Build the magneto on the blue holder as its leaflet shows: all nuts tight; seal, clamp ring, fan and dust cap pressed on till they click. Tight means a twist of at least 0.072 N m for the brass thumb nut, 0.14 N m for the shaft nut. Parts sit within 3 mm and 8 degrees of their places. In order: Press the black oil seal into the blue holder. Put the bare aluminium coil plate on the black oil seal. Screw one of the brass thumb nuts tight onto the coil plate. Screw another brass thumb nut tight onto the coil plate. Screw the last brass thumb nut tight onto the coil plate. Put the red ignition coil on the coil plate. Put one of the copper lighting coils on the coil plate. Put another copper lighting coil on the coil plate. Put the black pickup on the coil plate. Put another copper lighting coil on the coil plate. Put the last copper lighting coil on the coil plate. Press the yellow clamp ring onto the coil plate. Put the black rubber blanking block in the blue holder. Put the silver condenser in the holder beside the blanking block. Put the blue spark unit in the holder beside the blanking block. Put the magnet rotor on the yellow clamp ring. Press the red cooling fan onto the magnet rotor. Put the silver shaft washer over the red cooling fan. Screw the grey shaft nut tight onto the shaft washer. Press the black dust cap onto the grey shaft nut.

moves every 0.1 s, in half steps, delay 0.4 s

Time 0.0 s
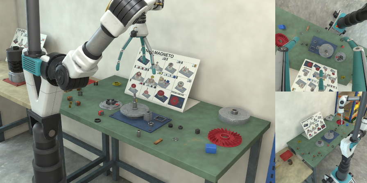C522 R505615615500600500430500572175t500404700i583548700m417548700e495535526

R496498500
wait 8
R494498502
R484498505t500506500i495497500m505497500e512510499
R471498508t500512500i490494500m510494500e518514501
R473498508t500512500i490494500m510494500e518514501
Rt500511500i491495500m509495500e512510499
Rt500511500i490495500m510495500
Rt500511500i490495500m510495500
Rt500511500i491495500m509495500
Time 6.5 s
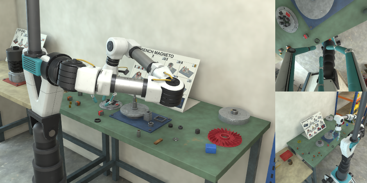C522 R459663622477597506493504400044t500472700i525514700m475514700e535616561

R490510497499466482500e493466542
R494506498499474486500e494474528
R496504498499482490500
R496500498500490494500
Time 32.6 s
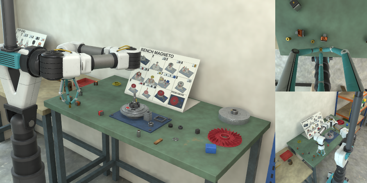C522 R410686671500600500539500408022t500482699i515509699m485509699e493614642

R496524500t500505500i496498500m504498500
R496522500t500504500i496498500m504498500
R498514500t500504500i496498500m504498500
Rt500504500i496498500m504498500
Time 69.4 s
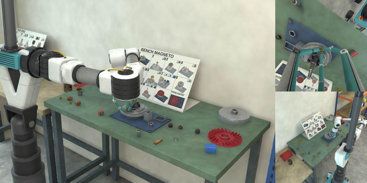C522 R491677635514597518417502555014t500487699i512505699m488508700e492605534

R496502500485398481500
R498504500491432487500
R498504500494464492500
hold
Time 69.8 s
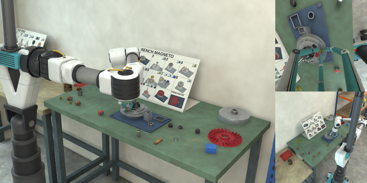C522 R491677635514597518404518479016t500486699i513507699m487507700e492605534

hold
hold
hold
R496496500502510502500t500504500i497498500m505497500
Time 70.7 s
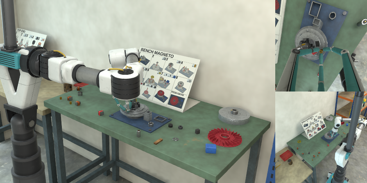C522 R491678635514597518428523435015t500486699i512507699m488507700e492605534

R498498502521642525500t500512496i487494494m514490494
R498498500521642525500t500515495i483490493m518487492e496504492
R496498500521644525500i482492493
R496496500521636523500i482494493m515486492
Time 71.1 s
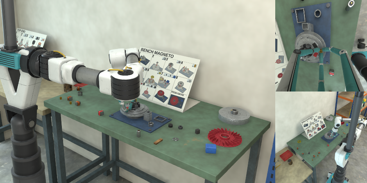C522 R491678635514597518404518479010t500488700i510505700m491507700e492605534

R496496500515596517500i481498493m512483492
R496496500507552510500i480500493m510482493
Ri479501494m509481493
R496496500i479502494m509480493
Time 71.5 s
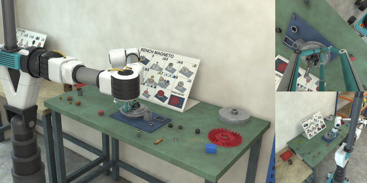C522 R491678635514597518426499567007t500491699i510500698m496509699e492606534

hold
Ri479503493m509479492
hold
Rt500510496i486498495m510488494
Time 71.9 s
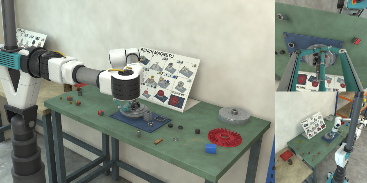C522 R491678635514597517451492587007t500490699i510499698m496509699e492606535

Rt500503499i496498499m503495499
Rt500499500i501498500m500501500
Rt500499500i502499500m499501500
Rt500498500m498501500
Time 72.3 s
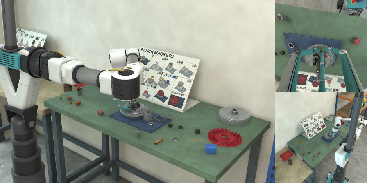C522 R491678635514598517451491587006t500490699i508505699m496508699e492606535

Rt500498500i502501500m497501500
Rt500497500i502501500m497501500
Rt500499500
R496498500500492498500i501501500m496499500
R496496500495454490500i500502500m496498500
R496496500487410483500t500499500m496497500
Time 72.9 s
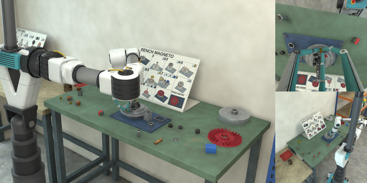C522 R491678635514597517451491587012t500487699i511504699m494510700e492606534

R498492500481376477500
R498492500479364475500e498504494
R496492500479360475500e496506494
R496494500479358475500i500501500
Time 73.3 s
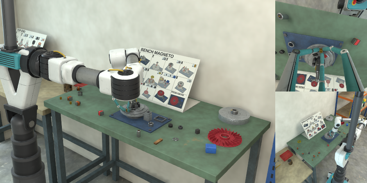C522 R491678635514597518445493583015t500486699i513506699m490510700e492605534

R496498500479358475500
R498500500479364475500
R498502500485394479500
R496504500491428485500
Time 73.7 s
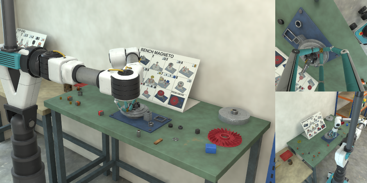C522 R491677635514597518402512512016t500485699i513507699m488508700e492606534

R496502500494464494500
R496500500498484498500
hold
hold
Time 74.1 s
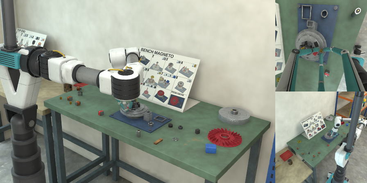C522 R491677635514597518421522443017t500485699i513508699m488508700e492605534

hold
R498498500502510500500t500502500i498499500m502498500
R498498500504526504500t500504500i496498500m504497500
R498498498509564511500m504497500
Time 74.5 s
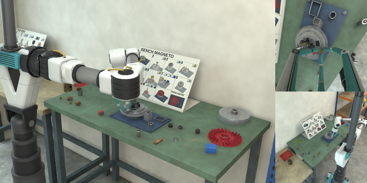C522 R491678635514597518428522434017t500485699i513508699m488508700e492605534

R498498498515602519500t500504500i496498500m504497500e496506494
R498498500519628523500t500499500i500499500m501499499
R498498500521638525500t500504498i495497498m507496497
R498498500521642525500t500509496i488494495m512492494
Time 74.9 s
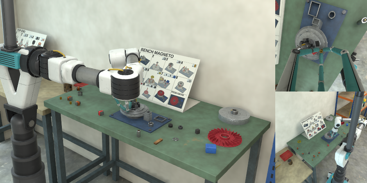C522 R491678635514597518425522438013t500487699i511507699m489506700e492605534

R498498500521642525500t500514495i482491492m517488492
R498496500521644525500t500512496
R498496500519636525500t500510497i486496495m510486494e498504496
R498496500513596517500t500510497i484498495m509483494
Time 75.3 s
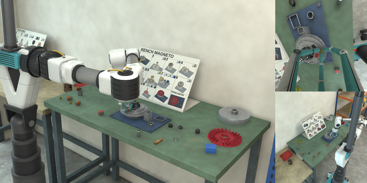C522 R491678635514597518401512510009t500489699i510504699m492507699e492606534

R498496500508552508500t500509497i485501496m505482495
Rt500507498i487505497m502482496
Ri486506497
Rt500509497i484505496m505480494
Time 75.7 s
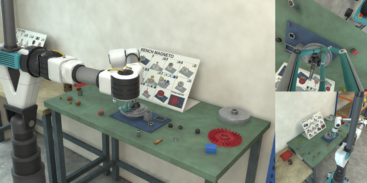C522 R491678635514597518433496574006t500491698i509500698m498510698e492605534

Rt500510496i482505495m506478493
Rt500505498i492501498m505491497
Rt500499500i501500500m501500500
Rm499500500
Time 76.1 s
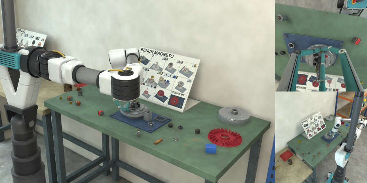C522 R491678635514597517451492587008t500490698i510499698m496511699e492606534

Rt500498500i501502500m498500500
Rt500498500i501502500m497500500
Rt500497500i502503500m497501500
Rt500494500i506507500m490501500
Rt500495501i505509501m491500500
Rt500496501i503506501m493498500
Ri500503501m497498501
R496496500
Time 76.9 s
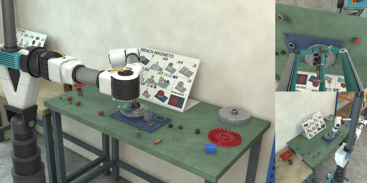C522 R491678635515597517451492587014t500487698i513501698m493512699e492606534

R496494500t500499500m499499500
R496490500i500501500
R496484500
R496464500
R496434500
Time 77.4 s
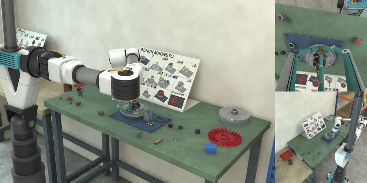C522 R491678635514597517451492587024t500482699i517509700m484510700e492606534

R492406504500496500500
R482392507498488500500
R455408517494474498500
R418444533490460495500
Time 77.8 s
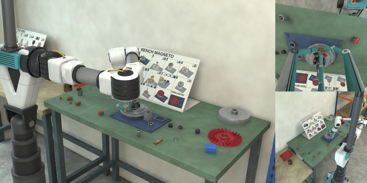C522 R491674635514597518451492587025t500481699i516510700m484509699e492606534

R387482547486446495500
R368508558484438495500e562486634
R364524564484430495500e557484656
R364530568484422495500e548484671
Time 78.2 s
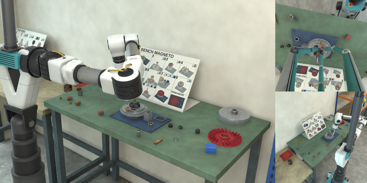C522 R487658636514598518443493582025t500481699i516510700m484509699e496604541

R366534570484416497500
R367536572484412499500
R369540576484410499500
R371544580486408499500
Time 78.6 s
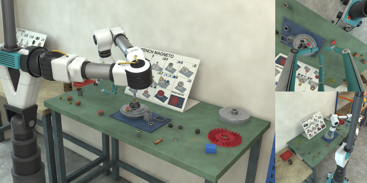C522 R465660646511598513417502556025t500481699i516510700m484509699e507601569

R375546583488410501500e463518682
R379548585488414503500
R383548587490420503500
R384552589492426504500
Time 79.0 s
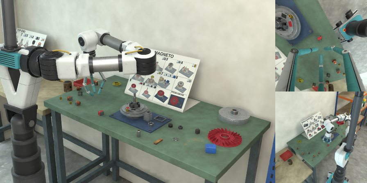C522 R446665657508599509401506514025t500481699i516510700m484509699e509601597

R399558580494432504500
R422564563496436504500
R449554541498450504500
R473534520500470504500
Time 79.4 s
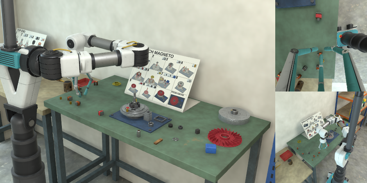C522 R425674671504600503407505463025t500481699i516510700m484509699e501605629

hold
hold
hold
hold
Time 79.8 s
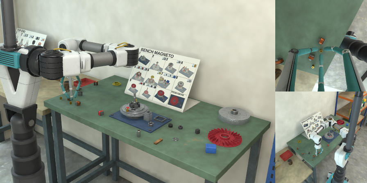C522 R410685683501600500430500429025t500481699i516510700m484509699e489613647

R496508498t500505500i496497500m504498500
R494516496
R494522496t500505500i496497500m504498500
R496522498t500505500i495498500m504498500
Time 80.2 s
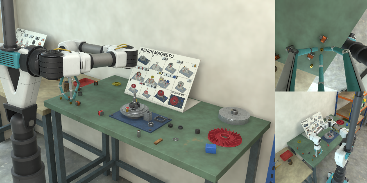C522 R409686684500600500432500427025t500481699i516510700m484509699e490613647

Rt500505500i495498500m504498500
R498508500t500505500i495498500m504498500
Rt500500501i500499500m499500500
Rt500503498i494496497m505497498
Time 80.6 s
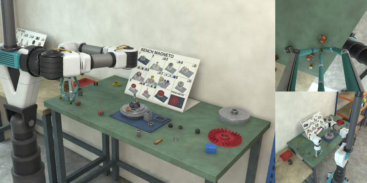C522 R409688683500600500432500427016t500486699i513507700m487507699e489614647

Rt500507497i491494496m509495496
hold
Rt500506498
hold
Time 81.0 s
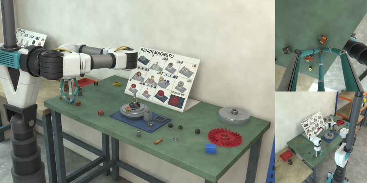C522 R409690683500600500432500427009t500490700i510506700m490506700e489616647

R500480498500496498500e508480496
R508448494500490498500
R531422486500474500500
R564412472500450500500
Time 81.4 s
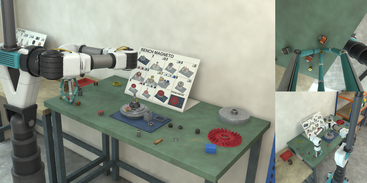C522 R409691683500600500432500427007t500490699i509505699m491505699e489616647

R595418460500428500500
R617428451500416500500
R625438447498406500500
R627444448498398498500
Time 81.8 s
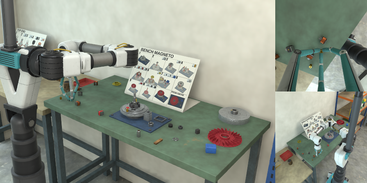C522 R411684683500600500436501423008t500490699i509505699m491505699e491611646

R627448450498390498500
R627450450498384498500
R627452448498378498500e521488353
R627452448500374498500
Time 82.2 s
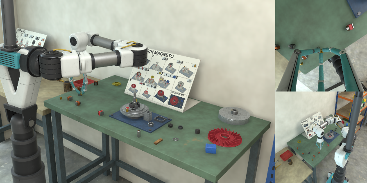C522 R432670674499600501484501401007t500490699i509505699m491505699e505604619

R625454449500374498500
R625456449500374498500
R625458449498376498500m508497497
R627462448498378498500
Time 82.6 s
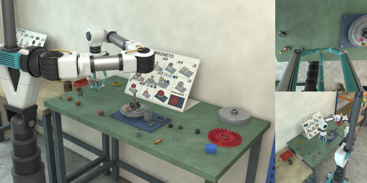C522 R454662666500600500549500413007t500490699i509505699m491505699e509602594

R631466446498382498500
R633474446500388498500
R633486446500394498500
R631504448500402498500
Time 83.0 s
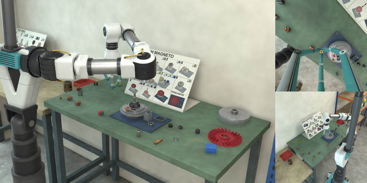C522 R476655657500600501595501468007t500490699i509505699m491506699e508603575

R615534453498410498500
R580572467498422498500i490496496m507496498
R545602481500440498500
R519610491500464498500
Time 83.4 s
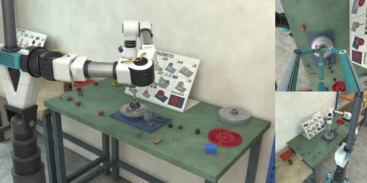C522 R500651648499600501595500532007t500490699i509505699m491506699e505604561

R504594496
R498558498
R496526500i492494497m509497497
hold
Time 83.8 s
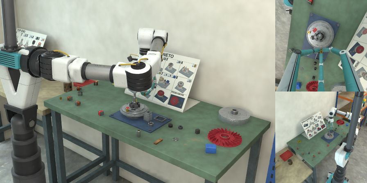C522 R514664643499600500573500569008t500491699i508506699m490506699e503606555

hold
hold
R496498500
R494500500
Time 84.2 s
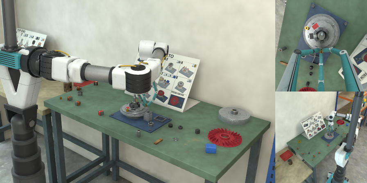C522 R514674642500600500570500572008t500491699i509506699m491506699e503607554

R496502502
R496504500
R496506500
R496508500
R496508500
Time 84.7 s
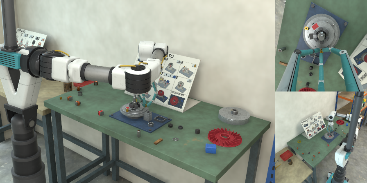C522 R514675642500600500570500572008t500491699i509505699m491506699e503607554

R498508500i490496496m507496497
hold
hold
hold
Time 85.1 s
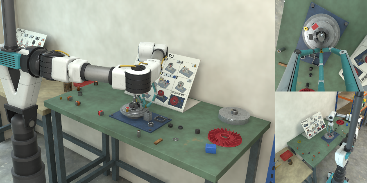C522 R514676643500600500570500572008t500491699i509505699m491506699e503607554

R500498500501544512500t500508497i487493495m512494495
R504496498501588524500t500509497i486492494m513493495
R508496498498622536500
R508496498492632538500
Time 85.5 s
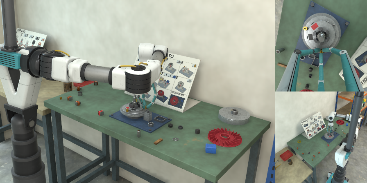C522 R514677643500600500570500572007t500491699i508506699m491506699e503608554

R504496498486634529500e500498496
R500496498479634519500t500510496
R498496500473632510500
R498496500471632508500
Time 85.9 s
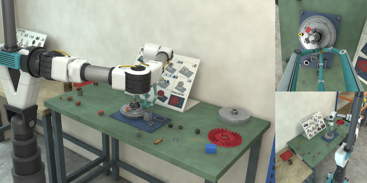C522 R514677643489599502592509539007t500491699i509505699m491505699e502608554

R498496500472632506500
R498496498472634506500i485496495m511491495
R496496498470634506500
R496496498469634508500i484498495m510489495
